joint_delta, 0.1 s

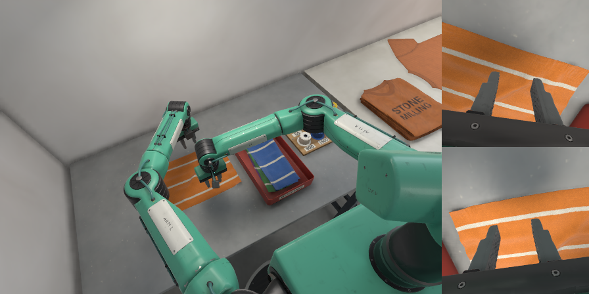R joints 81 -2 -99 77 -98 80 -100, 547 143 98, 1 0 -100, -1 100 0, 40. L joints 80 17 -90 50 85 -81 42, 773 163 104, 0 0 -100, 15 -99 0, 40. Torso joints 701. Base. Camera 87 242 957, 56 -18 -80, -42 -90 -9

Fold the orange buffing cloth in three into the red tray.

R500500500500500500501500 L497483501495494505448500 B500500500
